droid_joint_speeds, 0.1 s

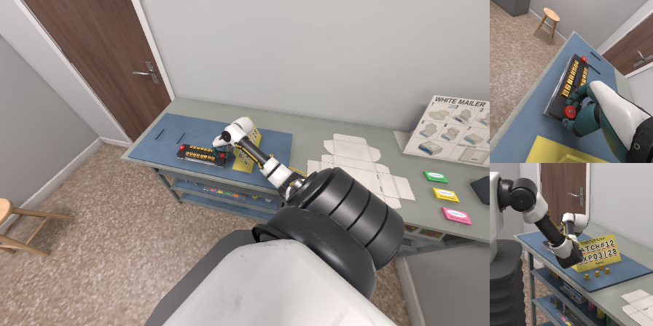R joints 11 30 95 45 -72 -23, 488 -354 918, -1 0 -100, 90 44 -1, 28, tips 15 25 124, 24 68 126, 6 68 125, -10 40 66, -22 39 59. Torso joints 453. Base. Head -46 53. Camera 42 -59 1548, 42 -43 -80, -72 -70 0

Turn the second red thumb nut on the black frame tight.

[0.75, -0.08, -0.98, 0.71, -1.04, -2.13, 0.71, 0.000, 0.000, 0.000, 0.000, 0.000, 0.000, 0.000, 0.000, 0.000, 0.000, 0.000, 0.000, 0.000, 0.000, 0.000, 0.000, 0.000, 0.000, 0.00, 0.00, 0.00]
